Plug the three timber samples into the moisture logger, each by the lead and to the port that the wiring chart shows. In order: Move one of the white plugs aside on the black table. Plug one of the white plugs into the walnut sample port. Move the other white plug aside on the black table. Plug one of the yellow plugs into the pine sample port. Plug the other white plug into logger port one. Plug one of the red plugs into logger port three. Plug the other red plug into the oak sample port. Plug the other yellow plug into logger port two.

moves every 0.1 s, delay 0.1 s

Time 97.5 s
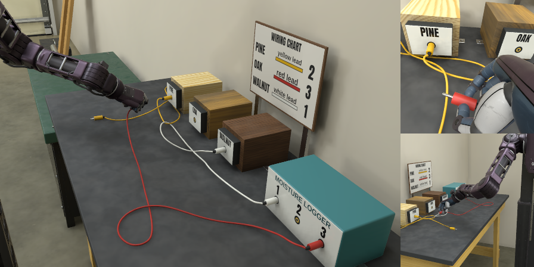C527 R454634546498584555600502501003t515527590i516548591m505538553r491535547l482535543e370583537

R519495481499526506500t501513494i502489493
R519496481499527507500t502514493i503487492
R519498480500528507500t502516492i503486491
R520499480500528507500t503517491i503484490
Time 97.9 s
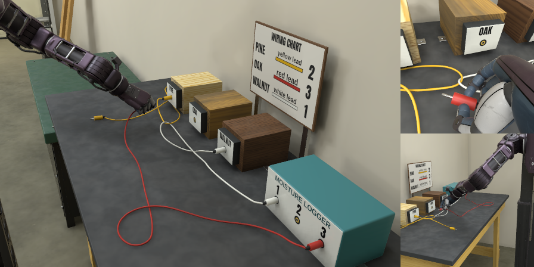C527 R462633539509584553594511466003t514527590i516548591m505538553r491536547l482535543e378572545

R521501480501528507500
R521503480502528507500
R520505480503527506500
R520506481503527506500
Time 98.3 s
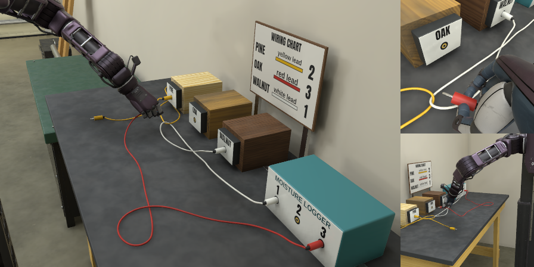C527 R472633530521585548572520433003t515527590i515547592m505538553r491536547l482535543e393558550

R521506484503524505500
R522507489503520504500
R521506496502513503500
R519505502501507501500e528493484
